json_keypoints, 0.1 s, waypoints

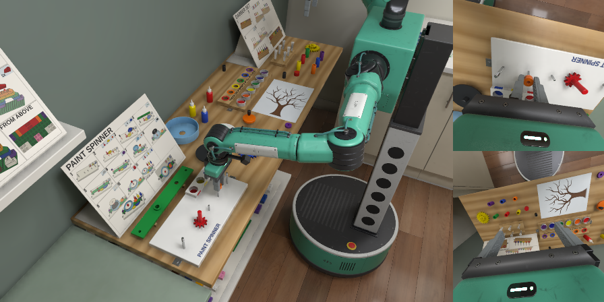R 408 -191 359, 0 0 -100, 0 100 0, 110. L 409 706 82, 0 0 -100, -1 100 0, 20. Base. Camera -9 1470 1050, 33 -65 -68, -89 -45 0
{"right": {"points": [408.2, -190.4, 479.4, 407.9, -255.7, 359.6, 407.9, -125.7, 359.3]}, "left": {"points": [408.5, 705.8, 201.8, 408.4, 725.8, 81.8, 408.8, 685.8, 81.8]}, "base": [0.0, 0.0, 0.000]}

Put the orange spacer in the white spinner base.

{"right": {"points": [408.0, -191.1, 479.5, 407.9, -256.2, 359.5, 407.9, -126.2, 359.4]}, "left": {"points": [408.7, 705.9, 187.8, 408.6, 715.8, 67.8, 408.6, 695.8, 67.8]}, "base": [0.1, 0.0, 0.000]}
